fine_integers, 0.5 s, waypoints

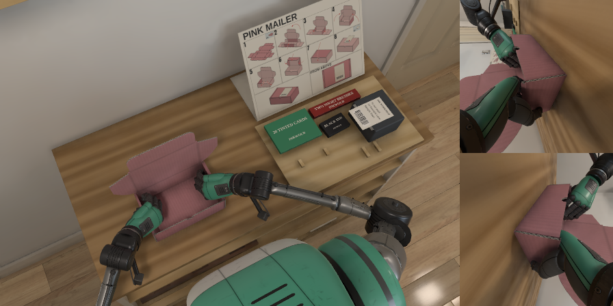R 503 -93 819, 72 -6 -69, 3 100 -5, 6, tips 11 35 123, 21 56 123, 5 56 124, -13 56 121, -27 58 109. L 499 114 841, 75 4 -66, -2 100 3, 11, tips 13 -36 123, 21 -63 125, 4 -61 123, -12 -60 122, -27 -62 109. Base. Camera 38 92 2004, 39 -21 -90, -46 -89 1
50296,-9262,81946,131,23286,-774,565,1149,3536,12310,2107,5594,12348,454,5608,12355,-1267,5572,12134,-2705,5794,10925,49929,11387,84086,-97,22857,458,1094,1326,-3605,12252,2144,-6275,12508,444,-6123,12336,-1204,-5963,12176,-2704,-6215,10914,0,0,0

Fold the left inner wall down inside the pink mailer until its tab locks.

50430,-9353,80581,-14,23075,-654,0,1671,4926,11867,2097,5424,12221,461,5489,12309,-1180,5424,12032,-2714,5786,10926,50261,11353,82774,-329,23024,-41,48,2127,-6146,11135,1952,-4309,11688,443,-5619,12134,-1204,-5854,12175,-2704,-6015,10915,9,0,0
